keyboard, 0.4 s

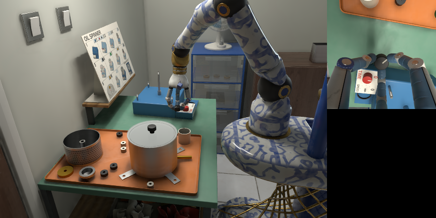R 44 494 1025, -7 99 -11, -86 0 52, 25, tips 0 -20 146, 17 11 146, -18 11 146. Base. Camera 594, -2 44 90, 100 4 0

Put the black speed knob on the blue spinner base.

> d40 r1 w84 k1 e35 j2 x14
